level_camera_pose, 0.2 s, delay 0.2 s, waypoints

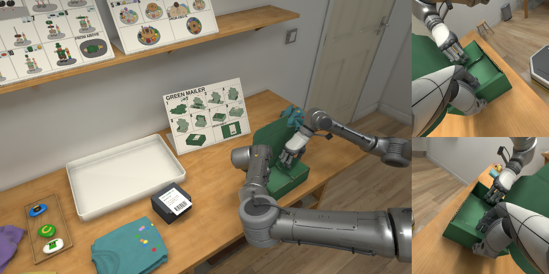R 374 908 939, 0 100 1, -86 1 -51, 33, tips 14 25 134, 24 73 135, 6 74 135, -11 72 131. L 206 923 816, -6 100 -4, -80 -7 -60, 4, tips 17 -40 133, 24 -60 133, 7 -61 133, -11 -61 130. Base. Camera 1780, -1 62 78, 100 2 0
R594727485500600501414501449033t500500500i500500500m500500500r500500500 L551731454494600496420493440004t500500500i500500500m500500500r500500500 B500500500

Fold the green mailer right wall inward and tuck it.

R594730486508600505416510447001t502523494i499490498m500493498r500495499 L551733454494600496420493441001t503473488i499511495m500504498r500501499
